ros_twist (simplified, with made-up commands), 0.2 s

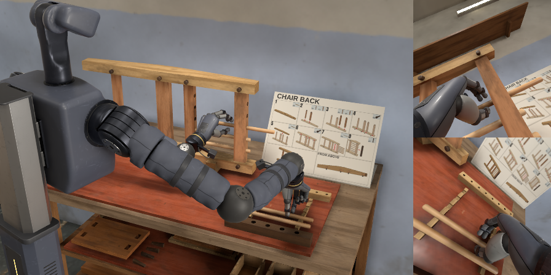R 557 -431 44, -17 -4 -99, 95 26 -17, 22, tips 14 28 124, 23 65 125, 7 65 125, -10 40 66, -21 39 60. L 668 -91 216, 94 -6 -33, -33 -9 -94, 20, tips 15 -30 124, 24 -64 125, 7 -64 125, -10 -40 66, -21 -39 60. Base. Camera -703 -1148 1000, 69 58 -43, 64 -77 -1

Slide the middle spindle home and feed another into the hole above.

right_twist: {linear: {x: 0.000, y: -0.002, z: -0.044}, angular: {x: 0.00, y: 0.00, z: 0.00}}
right_gripper: {position: 0.018}
right_thumb: {thumb_x: 0.005, thumb_y: 0.021, thumb_z: 0.000}
right_index: {index_x: 0.001, index_y: -0.019, index_z: 0.000}
right_middle: {middle_x: 0.000, middle_y: -0.020, middle_z: 0.000}
right_ring: {ring_x: 0.000, ring_y: 0.000, ring_z: 0.000}
right_little: {little_x: 0.000, little_y: 0.000, little_z: 0.000}
left_twist: {linear: {x: 0.033, y: -0.005, z: -0.015}, angular: {x: 0.00, y: 0.00, z: 0.00}}
left_gripper: {position: 0.020}
left_thumb: {thumb_x: 0.000, thumb_y: 0.000, thumb_z: 0.000}
left_index: {index_x: 0.000, index_y: 0.000, index_z: 0.000}
left_middle: {middle_x: 0.000, middle_y: 0.000, middle_z: 0.000}
left_ring: {ring_x: 0.000, ring_y: 0.000, ring_z: 0.000}
left_little: {little_x: 0.000, little_y: 0.000, little_z: 0.000}
cmd_vel: {linear: {x: 0.000, y: 0.000}, angular: {z: 0.00}}
